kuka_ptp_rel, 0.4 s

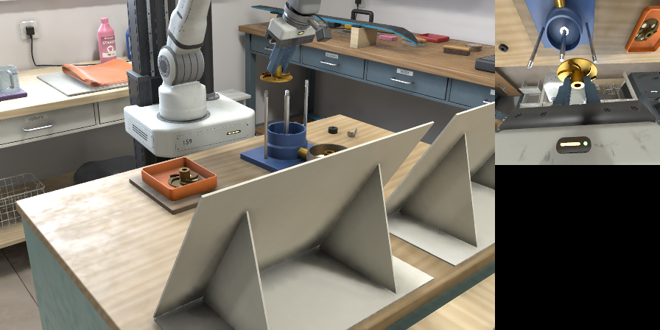R joints -6 23 86 -2 98 -4, 511 39 247, -44 -8 -90, 18 -98 0, 23. Torso joints 483. Camera 1540 -668 532, -79 48 -39, 52 85 0

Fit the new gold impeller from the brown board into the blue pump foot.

PTP_REL {A1 -2.22, A2 1.32, A3 1.34, A4 1.00, A5 -2.65, A6 2.14}
GRIP(11.5)
